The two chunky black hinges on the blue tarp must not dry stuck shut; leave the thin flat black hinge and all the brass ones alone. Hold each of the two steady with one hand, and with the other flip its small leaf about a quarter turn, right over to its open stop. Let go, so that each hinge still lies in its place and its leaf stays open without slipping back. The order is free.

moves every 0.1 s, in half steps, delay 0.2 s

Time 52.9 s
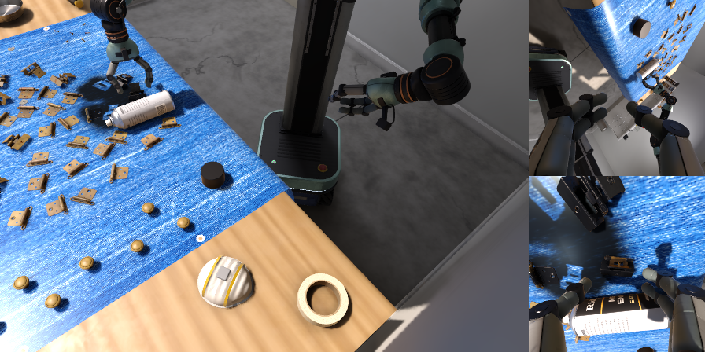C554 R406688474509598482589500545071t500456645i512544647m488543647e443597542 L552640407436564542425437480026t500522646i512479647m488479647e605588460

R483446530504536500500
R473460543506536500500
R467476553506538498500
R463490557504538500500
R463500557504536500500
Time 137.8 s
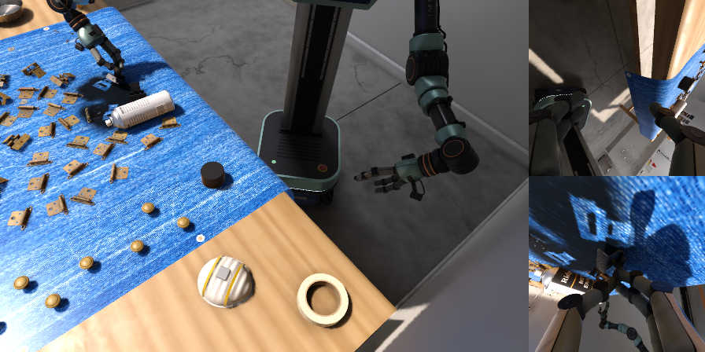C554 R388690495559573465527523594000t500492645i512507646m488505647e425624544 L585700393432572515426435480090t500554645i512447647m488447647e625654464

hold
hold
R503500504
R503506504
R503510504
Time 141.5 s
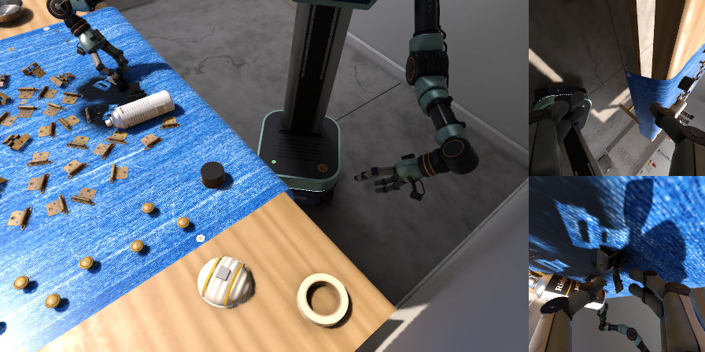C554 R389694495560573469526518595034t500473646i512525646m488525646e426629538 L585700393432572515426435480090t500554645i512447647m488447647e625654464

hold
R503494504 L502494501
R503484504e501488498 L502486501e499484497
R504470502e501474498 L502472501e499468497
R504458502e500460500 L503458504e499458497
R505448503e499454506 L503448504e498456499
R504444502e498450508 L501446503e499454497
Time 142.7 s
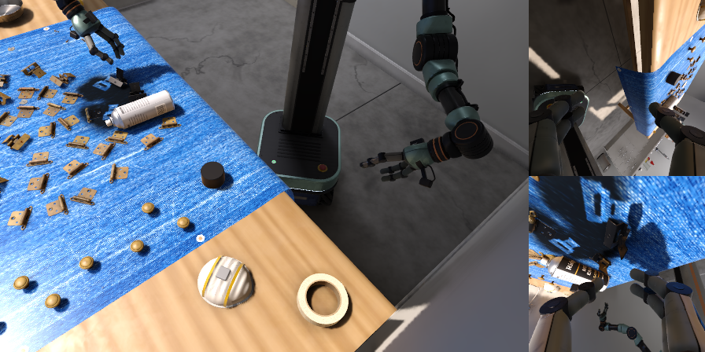C554 R389677495560573469526518595036t500473646i512526647m488526646e426611540 L585683393432572515426435480090t500554645i512447647m488447647e626638463

R503456504e500460500 L503456504e499456497
R504458502e501462498 L503458504e499456497
R504456502e501460498 L503458504e499456497
R504454502e501458498 L501458503e499454497
R504458502e503462495 L502460501e497454496
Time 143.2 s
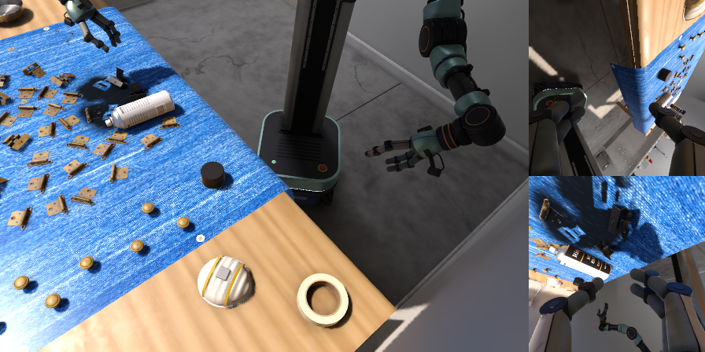C554 R389666495560574469526518595036t500473646i512526647m488526646e426600539 L585672393432572515426435480090t500554645i512447647m488447647e626627464

R505470503e504472486 L502472501e497456496
R505484503 L502486501e497474496
R504494502 Le499490497
hold
hold
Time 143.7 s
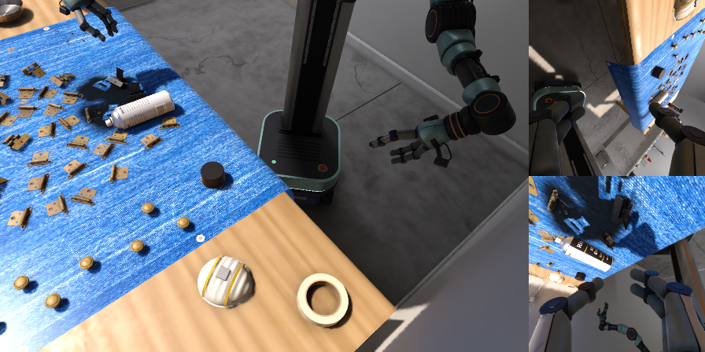C554 R389659495560573469526518595036t500473646i512526647m488526646e426594538 L585665393432572515426435480090t500554645i512447647m488447647e625619463

L503496504
hold
hold
hold
hold
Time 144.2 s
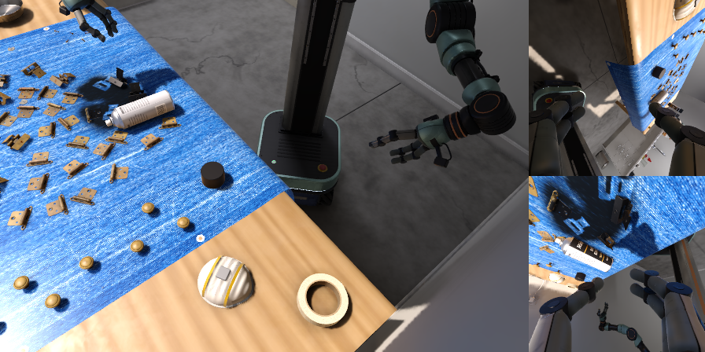C554 R389659495560573469526518595036t500473646i512526647m488526646e426594538 L585665393432572515426435480090t500554645i512447647m488447647e625619464

hold
hold
hold
hold
hold
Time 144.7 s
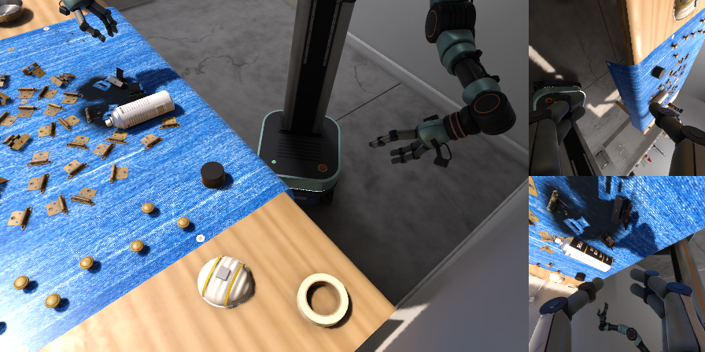C554 R389659495560573469526518595036t500473646i512526647m488526646e426594538 L585665393432572515426435480090t500554645i512447647m488447647e625619463

hold
hold
hold
hold
hold
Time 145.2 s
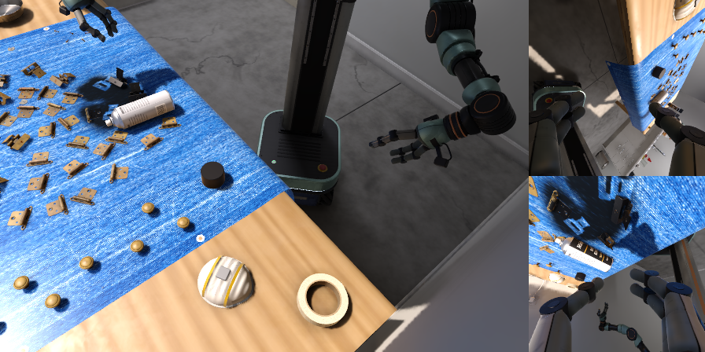C554 R389659495560573469526518595036t500473646i512526647m488526646e426594538 L585665393432572515426435480090t500554645i512447647m488447647e625619463

done
